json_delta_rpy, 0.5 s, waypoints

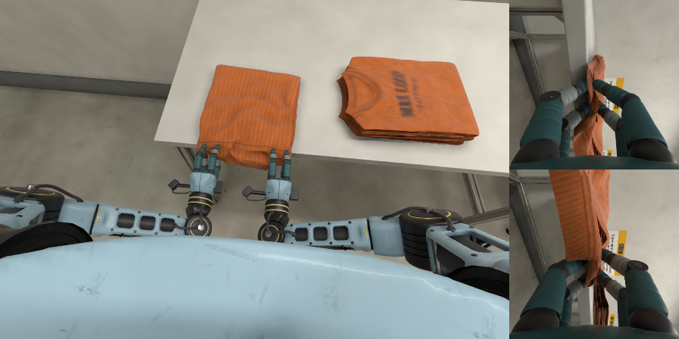R 414 -33 809, 100 1 -2, 2 0 100, 2, tips 19 -6 132, 19 12 132, -19 9 132, -19 -8 132. L 414 162 809, 100 0 -2, 2 0 100, 0, tips 18 5 132, 19 -11 131, -19 -10 133, -19 6 132. Base. Head 6 66. Camera 111 7 1389, 40 4 -91, 10 -99 0

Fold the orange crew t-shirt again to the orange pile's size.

{"right": {"position": {"x": -13.6, "y": -1.4, "z": 0.1}, "rotation": {"roll": 0.0, "pitch": 0.1, "yaw": -0.5}, "grip": 0.00, "thumb": {"thumb_x": -0.1, "thumb_y": 23.8, "thumb_z": -13.9}, "index": {"index_x": 0.0, "index_y": -35.2, "index_z": -21.6}, "middle": {"middle_x": 0.0, "middle_y": -33.8, "middle_z": -22.9}, "ring": {"ring_x": 0.0, "ring_y": 33.8, "ring_z": -22.9}}, "left": {"position": {"x": -17.9, "y": -1.1, "z": 0.2}, "thumb": {"thumb_x": 0.0, "thumb_y": -22.7, "thumb_z": -13.8}, "index": {"index_x": 0.0, "index_y": 32.4, "index_z": -19.9}, "middle": {"middle_x": 0.0, "middle_y": 34.9, "middle_z": -22.8}, "ring": {"ring_x": 0.0, "ring_y": -33.6, "ring_z": -23.7}}, "base": {"forward": 0.1, "left": 0.0, "turn_left": 0.0}, "head": {"pan": 0.0, "tilt": -0.1}}
